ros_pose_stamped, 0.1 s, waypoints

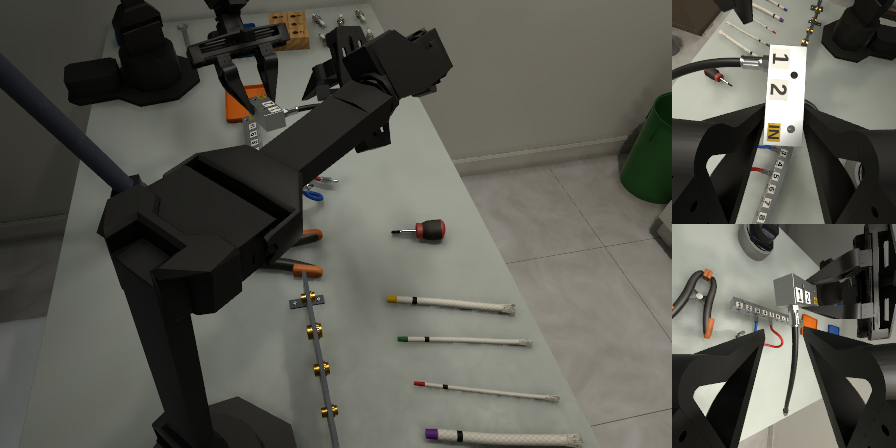R 298 -114 264, -44 61 -66, -4 72 70, 35. L 235 -37 234, 12 -70 -71, -98 -17 1, 30. Camera 151 -651 672, 20 62 -76, 95 -32 0
right_pose: {position: {x: 0.2983, y: -0.1144, z: 0.2637}, orientation: {x: 0.103, y: -0.904, z: -0.363, w: 0.202}}
right_gripper: {position: 0.0350}
left_pose: {position: {x: 0.2354, y: -0.0367, z: 0.2343}, orientation: {x: 0.710, y: -0.592, z: 0.289, w: 0.249}}
left_gripper: {position: 0.0295}

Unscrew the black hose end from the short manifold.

right_pose: {position: {x: 0.2931, y: -0.1061, z: 0.2559}, orientation: {x: 0.102, y: -0.904, z: -0.363, w: 0.202}}
right_gripper: {position: 0.0355}
left_pose: {position: {x: 0.2354, y: -0.0363, z: 0.2338}, orientation: {x: 0.711, y: -0.591, z: 0.287, w: 0.249}}
left_gripper: {position: 0.0255}
